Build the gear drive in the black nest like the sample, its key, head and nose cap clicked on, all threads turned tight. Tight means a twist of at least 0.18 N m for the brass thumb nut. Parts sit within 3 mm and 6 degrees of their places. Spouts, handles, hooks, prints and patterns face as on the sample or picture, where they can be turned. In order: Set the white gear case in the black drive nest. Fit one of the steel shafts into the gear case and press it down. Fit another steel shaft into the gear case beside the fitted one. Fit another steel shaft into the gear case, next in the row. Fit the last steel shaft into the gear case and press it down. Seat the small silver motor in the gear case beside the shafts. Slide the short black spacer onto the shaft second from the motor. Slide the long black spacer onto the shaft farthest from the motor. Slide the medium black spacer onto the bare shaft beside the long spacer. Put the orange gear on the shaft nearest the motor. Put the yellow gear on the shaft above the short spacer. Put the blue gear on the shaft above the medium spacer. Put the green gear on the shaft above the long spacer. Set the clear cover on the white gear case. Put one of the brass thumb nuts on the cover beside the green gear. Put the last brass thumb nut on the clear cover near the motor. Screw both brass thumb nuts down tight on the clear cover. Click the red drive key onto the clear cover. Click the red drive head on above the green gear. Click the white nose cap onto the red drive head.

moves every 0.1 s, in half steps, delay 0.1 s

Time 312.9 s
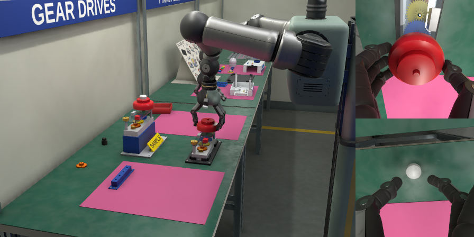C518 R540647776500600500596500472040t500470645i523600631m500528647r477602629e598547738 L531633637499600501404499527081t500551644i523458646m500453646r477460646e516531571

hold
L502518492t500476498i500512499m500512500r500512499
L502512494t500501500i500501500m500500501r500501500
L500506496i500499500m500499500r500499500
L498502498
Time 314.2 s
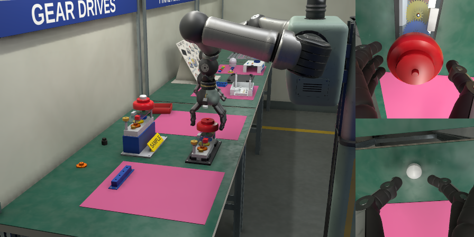C518 R540648776501600500596499472040t500470645i523600631m500528647r477602629e598547738 L530633637500600500404500528105t500562645i523440646m500440647r477440647e516531572

hold
hold
L502500496
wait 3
R502514498 L502470496
R502528498 L500442490
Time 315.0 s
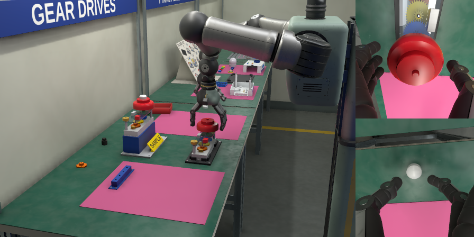C518 R540648776501600500596500472040t500470645i523600631m500528647r477602629e598547738 L530633637500600500404500528104t500562645i523440646m500440647r477440647e516530571

R502532496 L490442460
R502528496 L480460425
R502514496 L473480401e487480407
L473496393
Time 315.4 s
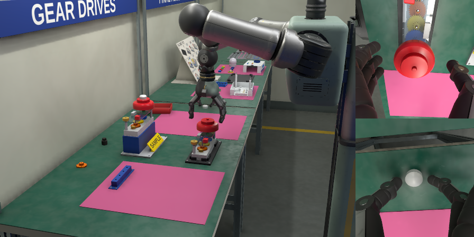C518 R540655776501600500596499472040t500470645i523600631m500528647r477602629e596551738 L527622627499600500404499528104t500562645i523440646m500440647r477440647e514524556

L473500391
L473502395
L473504395
L473504395e515504399
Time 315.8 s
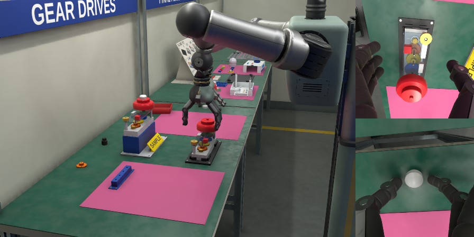C518 R540655776501600500596499472040t500470645i523600631m500528647r477602629e596551738 L520622603500600500404499528104t500562645i523440646m500440647r477440647e514524532

L471502393500500500500e523502399
L471502393e529508400
L473504395e533512404
R502498498 L475504399e538514412
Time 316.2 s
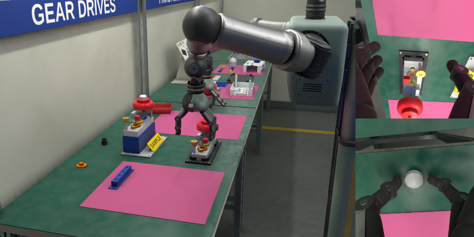C518 R540655776501600500596499472040t500470645i523600631m500528647r477602629e596551738 L514623580500600501404500528104t500562645i523440646m500440647r477440647e521526509

L476502413
L480502429
L490500458
hold
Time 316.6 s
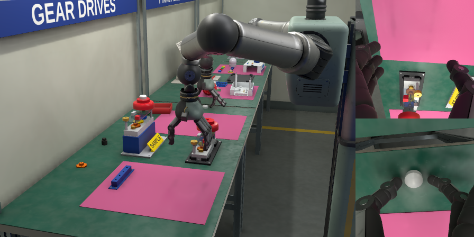C518 R540655776501600500596499472040t500470645i523600631m500528647r477602629e596551738 L509624562500600500404500528104t500562645i523440646m500440647r477440647e528529495

hold
hold
hold
hold
